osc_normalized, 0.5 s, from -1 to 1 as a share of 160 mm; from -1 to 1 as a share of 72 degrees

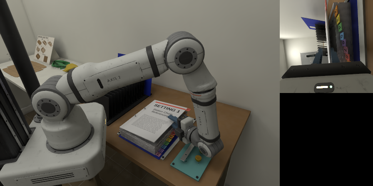R 469 127 77, -38 92 -13, 9 -10 -99, 26. Base. Camera 275 -510 609, 8 87 -49, 99 -14 -8

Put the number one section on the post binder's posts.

[0.156, -0.145, 0.139, 0.003, -0.015, 0.014, 0.53, 0.000, 0.000, 0.000]
